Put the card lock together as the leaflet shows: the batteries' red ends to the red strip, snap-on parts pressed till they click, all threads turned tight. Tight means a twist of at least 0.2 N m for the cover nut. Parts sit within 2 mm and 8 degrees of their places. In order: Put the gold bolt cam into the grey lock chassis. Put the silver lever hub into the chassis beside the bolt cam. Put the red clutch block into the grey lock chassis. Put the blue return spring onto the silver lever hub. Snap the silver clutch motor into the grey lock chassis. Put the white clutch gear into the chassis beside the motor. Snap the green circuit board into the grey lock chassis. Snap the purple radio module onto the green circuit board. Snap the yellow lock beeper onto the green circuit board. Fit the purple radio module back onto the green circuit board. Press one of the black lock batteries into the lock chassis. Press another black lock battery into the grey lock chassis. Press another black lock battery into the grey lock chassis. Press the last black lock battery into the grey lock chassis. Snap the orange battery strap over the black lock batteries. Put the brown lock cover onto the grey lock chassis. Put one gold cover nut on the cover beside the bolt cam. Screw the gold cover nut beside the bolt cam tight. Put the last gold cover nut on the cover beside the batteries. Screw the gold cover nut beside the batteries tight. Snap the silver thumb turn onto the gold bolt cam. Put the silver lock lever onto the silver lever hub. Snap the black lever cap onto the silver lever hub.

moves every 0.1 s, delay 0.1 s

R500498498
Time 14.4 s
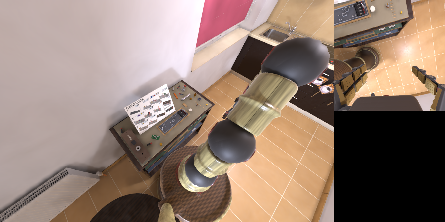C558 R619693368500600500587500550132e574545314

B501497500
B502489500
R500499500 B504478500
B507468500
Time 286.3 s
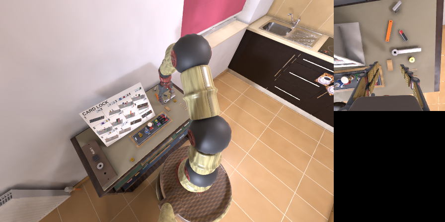C558 R499696406500600499577501564067e520553334

R499500512501480500500
R499501511500480500500
R499501512500479500500
R499501512500479500500
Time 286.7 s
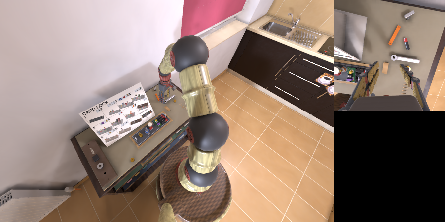C558 R498697410500600499555501583067e520555337

R499501512501480500500
R499501511501480500500
R500501511501480500500
R499501511500480500500
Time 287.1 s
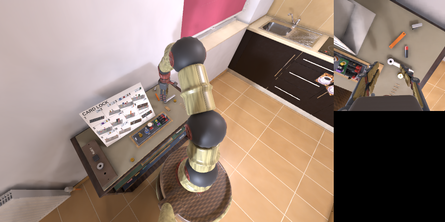C558 R498698415500600499529501596067e519558340

R499500511500480501500
R499501511500479501500
R500501512501479500500
R499501512501480500500
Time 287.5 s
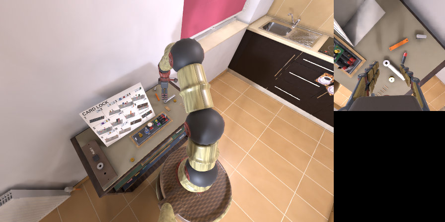C558 R497699420500600499500501600067e519561344

R499501511500480500500
R499501511500480500500
R499503511500480500500
R499503511501480500500
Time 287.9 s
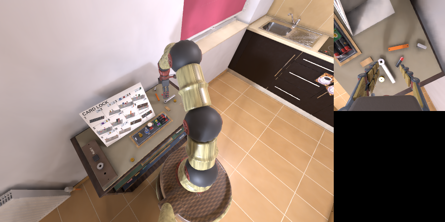C558 R497700425500600499472501596067e518564347

R499503511501479500500
R499502511501479500500
R499503510500480500500
R500505509500480500500
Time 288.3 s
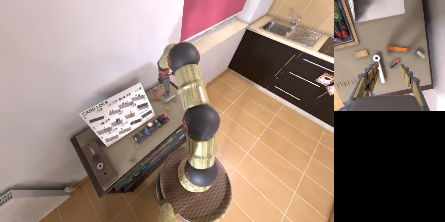C558 R496702430500600500448501585067e518567350

R500506510500480500500
R499507509500479500500
R499507508501479501500
R499508506501480501500
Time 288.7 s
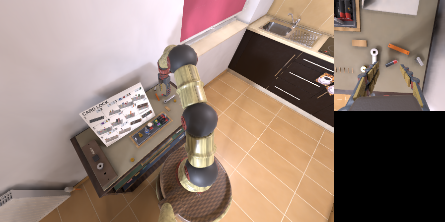C558 R496705434501600499426501567067e517572354

R500508505501480500500
R500509503500481500500
R500509501500484500500
R500504500501490500500
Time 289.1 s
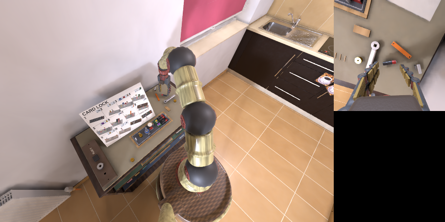C558 R496710437500600500408500540067e517575356

hold
hold
R500498498
hold
